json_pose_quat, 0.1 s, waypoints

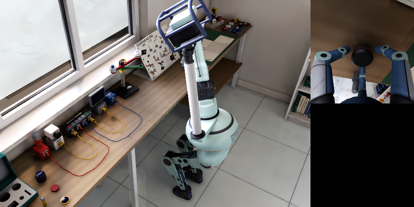R 323 -460 35, 0 0 -100, -24 -97 0, 67, tips 0 -41 146, 36 21 147, -36 21 146. Base. Camera -617 1392 1309, 43 -64 -63, -83 -56 0
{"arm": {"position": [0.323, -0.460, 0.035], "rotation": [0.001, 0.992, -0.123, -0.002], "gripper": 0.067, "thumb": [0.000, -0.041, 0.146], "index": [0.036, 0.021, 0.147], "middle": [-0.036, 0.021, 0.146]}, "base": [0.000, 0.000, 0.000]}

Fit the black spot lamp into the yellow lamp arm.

{"arm": {"gripper": 0.054, "thumb": [0.000, -0.035, 0.146], "index": [0.031, 0.018, 0.147], "middle": [-0.030, 0.017, 0.146]}}
